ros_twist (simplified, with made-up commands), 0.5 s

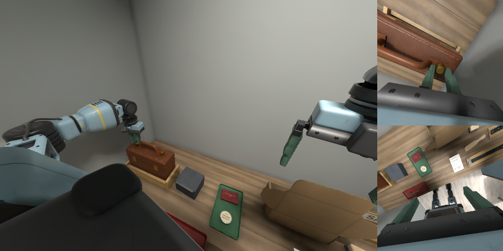R 360 -44 469, 0 0 -100, 0 -100 0, 110. L 354 641 214, 0 0 -100, -45 90 0, 26. Base. Camera 95 56 658, 67 53 -51, 62 -78 0

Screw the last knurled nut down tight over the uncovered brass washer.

right_twist: {linear: {x: 0.000, y: 0.000, z: 0.000}, angular: {x: 0.00, y: 0.00, z: 0.00}}
right_gripper: {position: 0.110}
left_twist: {linear: {x: 0.000, y: 0.001, z: 0.082}, angular: {x: 0.00, y: 0.00, z: 0.00}}
left_gripper: {position: 0.026}
cmd_vel: {linear: {x: 0.000, y: 0.000}, angular: {z: 0.000}}
